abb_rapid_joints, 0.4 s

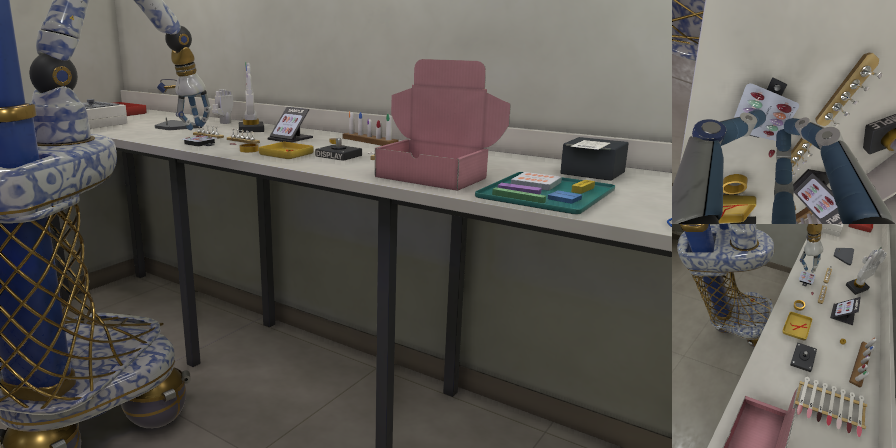R joints 31 17 -3 124 6 27 -12, 409 -221 863, 18 -8 -98, 88 -44 20, 17, tips 0 -32 147, 8 4 147, -7 4 146. Torso joints 469. Base. Camera -1387 -1100 1153, 92 23 -30, 24 -97 -1
MoveAbsJ [31.1,17.1,-2.6,124.4,5.5,27.3,-11.5], vmax, fine, tool0;
g_MoveTo 16.6;
Set_thumb [0.0,-32.3,147.0];
Set_index [7.6,4.3,147.1];
Set_middle [-7.0,3.7,146.4];
Set_torso [468.9];
Set_base [0.0,0.0,0.0];

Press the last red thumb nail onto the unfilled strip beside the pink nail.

MoveAbsJ [28.8,21.4,-8.2,116.6,5.8,33.8,2.0], vmax, fine, tool0;
g_MoveTo 14.4;
Set_thumb [0.0,-30.6,146.7];
Set_index [6.3,4.2,146.2];
Set_middle [-6.7,4.0,146.7];
Set_base [-0.1,0.1,0.0];
